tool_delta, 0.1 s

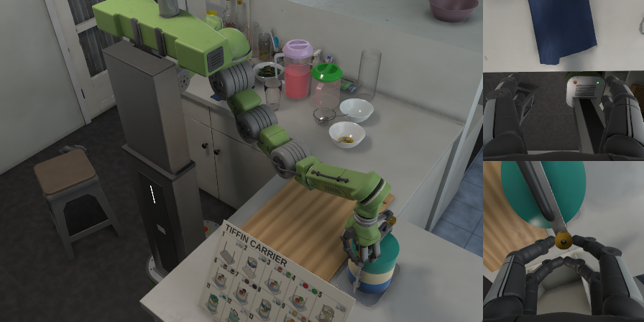R 275 1047 782, 0 100 0, 46 0 -89, 22, tips 18 -18 147, 18 20 146, -18 6 142, -18 -6 142. L -161 1101 1852, 0 100 0, 75 0 -66, 126, tips 18 74 147, 18 -74 147, -18 -74 147, -18 74 147. Base. Camera 1253, -3 66 75, 100 5 0

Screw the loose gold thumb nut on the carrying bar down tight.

R503493500500500551485t500513495i500484494m500496498r500504498 L500500500 B500500500
